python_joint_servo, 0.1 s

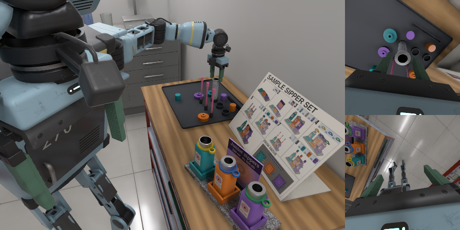R joints 131 37 -73 101 -63 115 -107, 395 -174 458, 0 0 -100, 0 -100 0, 110. L joints 100 99 -92 72 95 -81 31, 271 753 149, 1 0 -100, 86 -51 1, 57. Torso joints 477. Base. Camera 587 -290 658, -40 71 -57, 88 48 -2
right.servo_j([2.285, 0.638, -1.277, 1.757, -1.095, 2.012, -1.862])
right.gripper.move(0.110)
left.servo_j([1.742, 1.730, -1.610, 1.252, 1.650, -1.415, 0.548])
left.gripper.move(0.057)
torso.move(0.477)
base.move(0.000, 0.000, 0.000)

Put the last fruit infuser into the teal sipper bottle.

left.gripper.move(0.017)
